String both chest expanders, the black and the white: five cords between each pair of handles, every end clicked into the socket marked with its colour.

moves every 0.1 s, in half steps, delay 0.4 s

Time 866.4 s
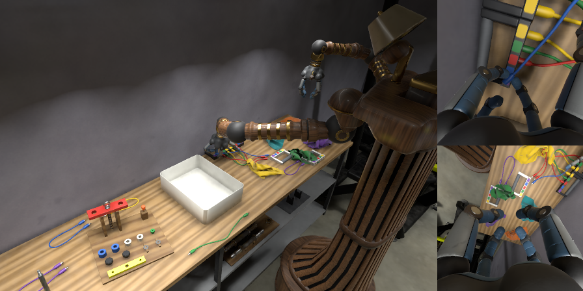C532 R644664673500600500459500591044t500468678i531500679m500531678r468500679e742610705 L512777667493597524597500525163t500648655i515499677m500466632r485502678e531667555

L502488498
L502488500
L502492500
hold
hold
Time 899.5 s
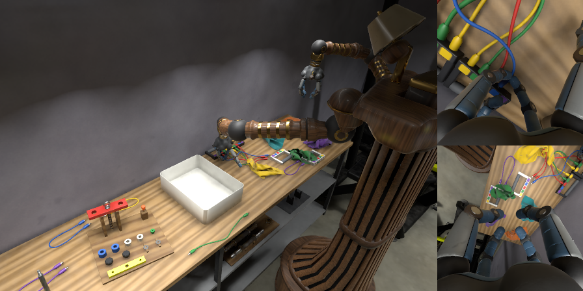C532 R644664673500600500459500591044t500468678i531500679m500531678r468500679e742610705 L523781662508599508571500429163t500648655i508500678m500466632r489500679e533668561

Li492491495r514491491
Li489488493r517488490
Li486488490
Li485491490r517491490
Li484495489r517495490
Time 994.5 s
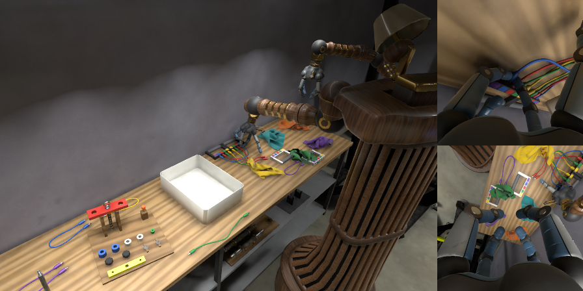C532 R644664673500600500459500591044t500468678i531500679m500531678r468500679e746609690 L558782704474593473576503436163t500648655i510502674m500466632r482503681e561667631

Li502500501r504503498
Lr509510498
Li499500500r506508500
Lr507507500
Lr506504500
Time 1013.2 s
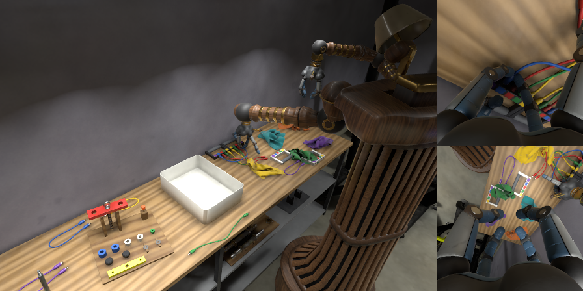C532 R644664673500600500459500591044t500468678i531500679m500531678r468500679e746609690 L557782702497600495569498428163t500648655i511510678m500466632r488511679e544669611

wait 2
L483500511
hold
L483500509
hold
L485500508
L492500501
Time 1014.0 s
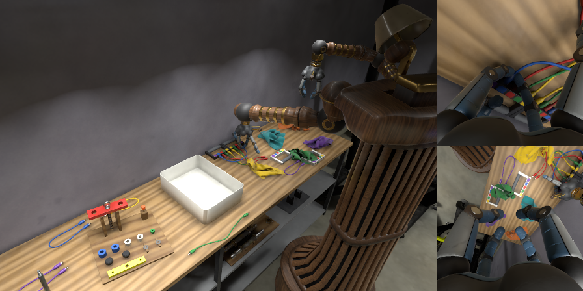C532 R644664673500600500459500591044t500468678i531500679m500531678r468500679e746609690 L557782702497600494569498428163t500648655i511511679m500466632r488512678e545669612

L503498493
L510498488e495494497
L514498488
L511498492
hold
Li483499490r518498489
hold
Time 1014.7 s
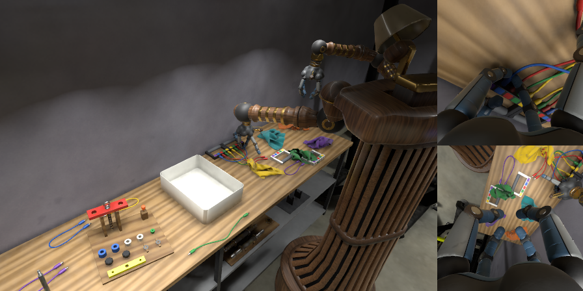C532 R644664674500600500459500591044t500468678i531500679m500531678r468500679e746609690 L558782701496600495569499428163t500648655i511502679m500466632r488504679e543668610

L502498500i506500501r501500500
Li508500501r500500501
Li508500501r500499500
Li507500500
Li501500500r501498498
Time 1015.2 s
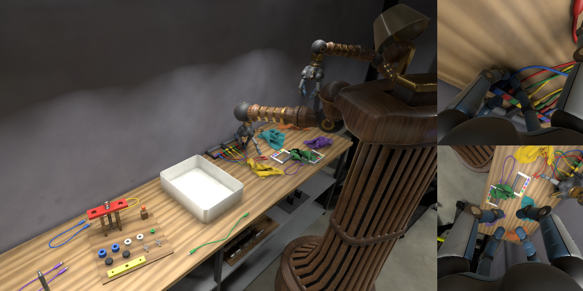C532 R644664673500600500459500591044t500468678i531500679m500531678r468500679e746609690 L559781700496600496569500428163t500648655i511497679m500466632r488499679e543667609

Li498500500
Li496500500r502497498
Li494500499
Li494499499r503497499
Lr503497500
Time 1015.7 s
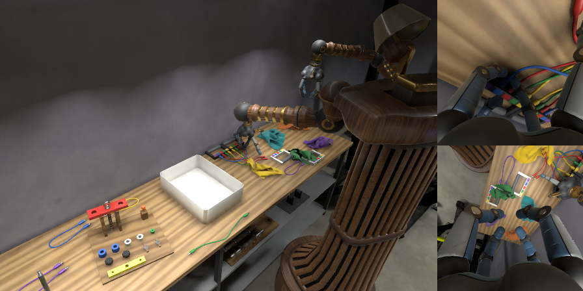C532 R644664673500600500459500591044t500468678i531500679m500531678r468500679e746609690 L559781700496600496569500428163t500648655i519498679m500466632r487499679e543667609

Li500500499r504498500
Li503500499
Li506500500r504499500
Li506500500r503499499
L504498497i503500500r501499499
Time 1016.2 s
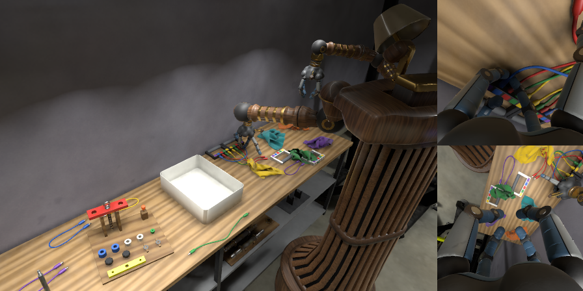C532 R644664673500600500459500591044t500468678i531500679m500531678r468500679e746609690 L560781700496600496569500428163t500648655i514497679m500466632r488498679e543667609

L507498495i499500500r496500500
L509498493i497500500r492500501
L511496490i497500500r492501501
L510496488r494501501
Li499501500r499501500
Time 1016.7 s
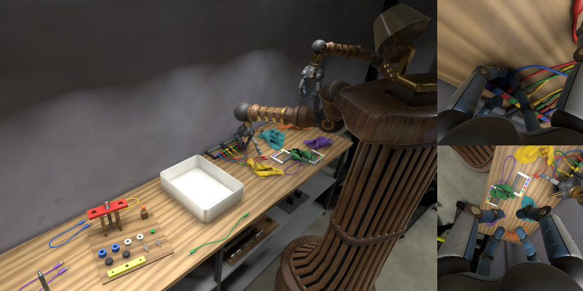C532 R644664673500600500459500591044t500468678i531500679m500531678r468500679e746609690 L560781700496600496569500428163t500648655i520497679m500466632r490498679e543667609

Li500502500r502501500
hold
hold
Lr501501499
Li501501500
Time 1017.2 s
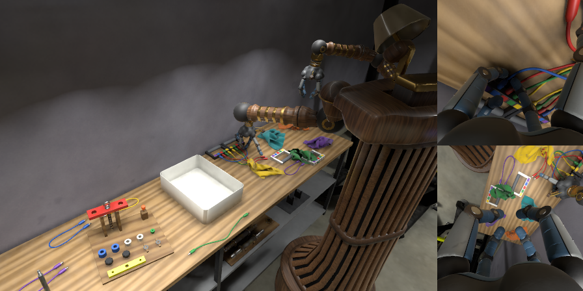C532 R644664673500600500459500591044t500468678i531500679m500531678r468500679e746609690 L561781698496600496569500428163t500648655i517498679m500466632r483499679e542667608

hold
Lr499500500
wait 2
L502488498
L502478498
L504462497
L507450495e494470501
L509436493
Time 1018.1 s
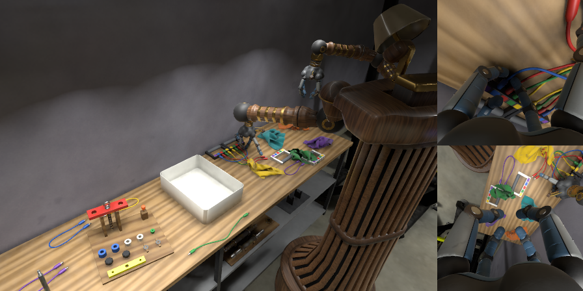C532 R644664673500600500459500591044t500468678i531500679m500531678r468500679e746609690 L561781698496600496569500428163t500648655i517500679m500466632r485500679e542667608

L513430490
L511432490
L509440491e496470503
L509456495e498472502
L506472497e501488504
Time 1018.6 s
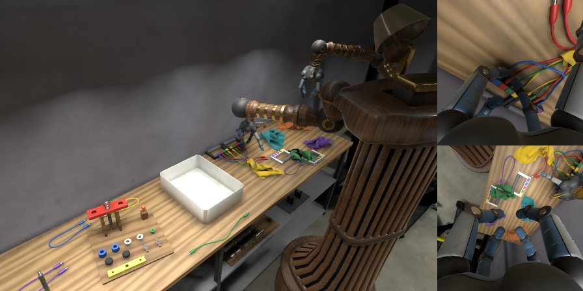C532 R644664673500600500459500591044t500468678i531500679m500531678r468500679e746609690 L562768697496600496569500428163t500648655i517500679m500466632r485500679e539660606

hold
L502496498
hold
hold
hold
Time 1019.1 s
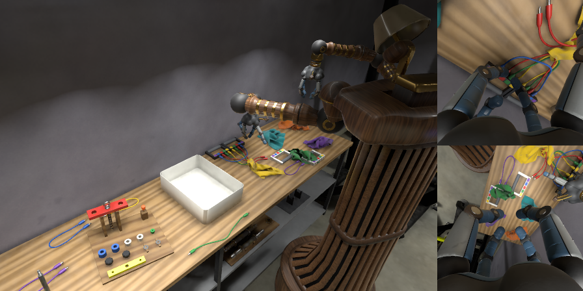C532 R644664673500600500459500591044t500468678i531500679m500531678r468500679e746609690 L564756696496600496569500428163t500648655i517500679m500466632r485500679e536652604

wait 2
L509498491
L519498481
L532496469
L544496457
L549498450e494496489
L548498453e497494494
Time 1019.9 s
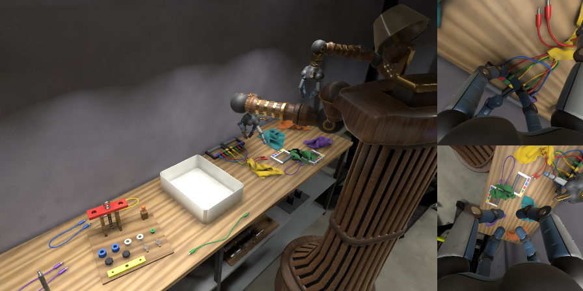C532 R644664674500600500459500591044t500468678i531500679m500531678r468500679e746609690 L565756695496600496569500428163t500648655i517500679m500466632r485500679e536652603

L535498464
L521500479
L511498490
hold
hold
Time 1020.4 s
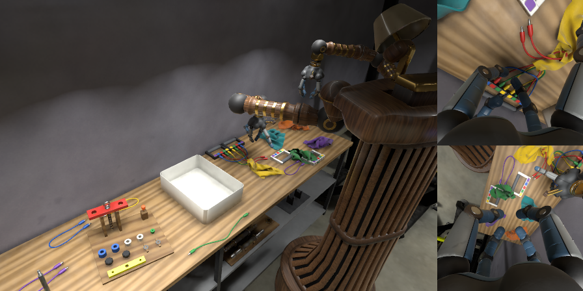C532 R644664673500600500459500591044t500468678i531500679m500531678r468500679e746609690 L575756684496600496569500428163t500648655i517500679m500466632r485500679e534650599

hold
B499499503
B496495514
B492489529
B488483542
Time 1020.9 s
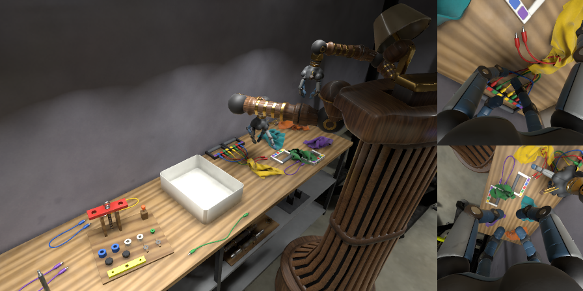C532 R644664674500600500459500591044t500468678i531500679m500531678r468500679e746609690 L578756681496600496569500428163t500648655i517500679m500466632r485500679e533651598

B485478553
B483474562
B482472568
B481472570
B482473568
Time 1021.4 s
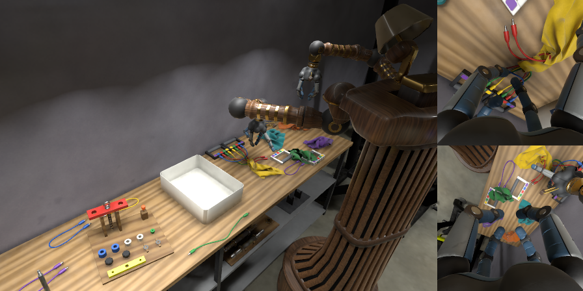C532 R638664665500600500450500587044t500468678i531500679m500531678r468500679e736609692 L571756666497600495576500435163t500648655i517500679m500466632r485500679e536650574

B483475563
B485478556
B488482545
B492488531
B496494515
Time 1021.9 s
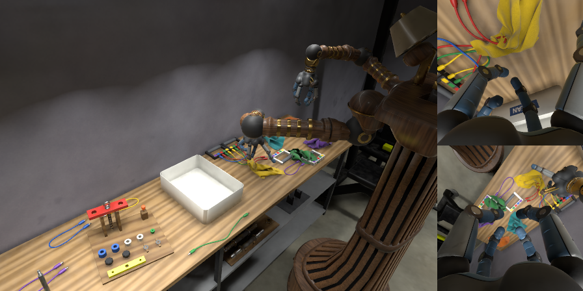C532 R628664644500600500431500573044t500468678i531500679m500531678r468500679e719609693 L563756629498600495589500455163t500648655i517500679m500466632r485500679e549651536

hold
hold
hold
hold
hold
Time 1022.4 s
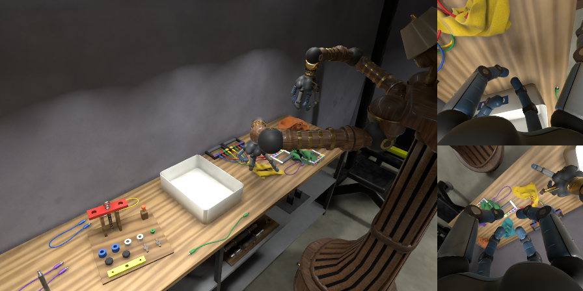C532 R625664630500600500421500562044t500468678i531500679m500531678r468500679e707609692 L562756606498600495595500468163t500648655i517500679m500466632r485500679e562651511

hold
hold
hold
hold
Lt500499502i502500500r497500500
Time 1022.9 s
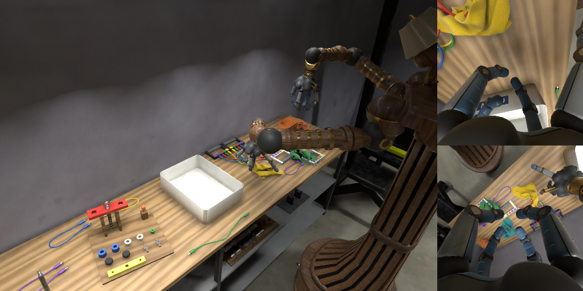C532 R624664630500600500421500562044t500468678i531500679m500531678r468500679e707609692 L562756606498600495595500468163t500648655i517500679m500466632r485500679e561650511

Lt500480516r495500500
Lt500467522
Lt500471519
Lt500468514
Lt500466511
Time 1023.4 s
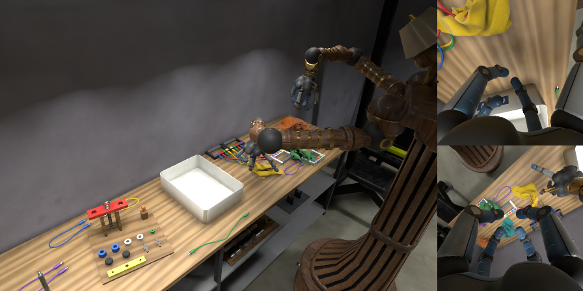C532 R624664630500600500421500562044t500468678i531500679m500531678r468500679e707609692 L562756606498600495595500468162t500648656i518500679m500466632r484500679e561651511

hold
Lt500479503
Lt500486500
Lt500488499
Lt500488498
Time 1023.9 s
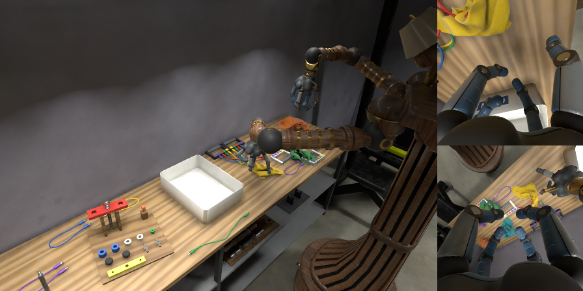C532 R624664630500600500421500562044t500468678i531500679m500531678r468500679e707609692 L562756606498600495595500468114t500600683i519500679m500466632r480500679e561651511

Lt500488497
Lt500488496
Lt500488496
Lt500491496
hold
